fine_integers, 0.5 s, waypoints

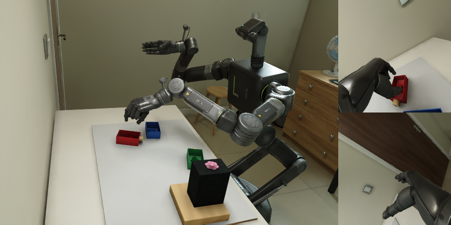R 523 -255 1169, 87 49 -1, 49 -86 -14, 96, tips 15 -12 123, 21 106 124, 4 106 125, -13 107 122, -28 104 102. L 706 126 956, 33 -14 -93, -94 -4 -33, 23, tips 15 -20 124, 15 -73 125, 7 -43 73, -10 -41 63, -22 -40 58. Base. Camera 954 1085 1484, -35 -83 -44, -93 34 10
52279,-25459,116854,-19229,-3620,-18377,9600,1493,-1203,12307,2112,10564,12424,394,10632,12533,-1255,10668,12163,-2816,10435,10223,70629,12564,95597,-21103,20850,-5119,2310,1463,-2019,12431,1503,-7310,12548,658,-4348,7329,-1020,-4126,6346,-2180,-3975,5753,0,0,0

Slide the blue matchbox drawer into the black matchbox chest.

52341,-25533,116813,-19233,-3621,-18383,9600,1492,-1200,12307,2112,10562,12425,393,10631,12533,-1256,10666,12164,-2816,10434,10224,64196,6004,96417,-17030,20262,576,2340,1475,-2032,12434,1503,-7252,12543,656,-4359,7373,-1017,-4067,6611,-2089,-3912,5971,2,5,0
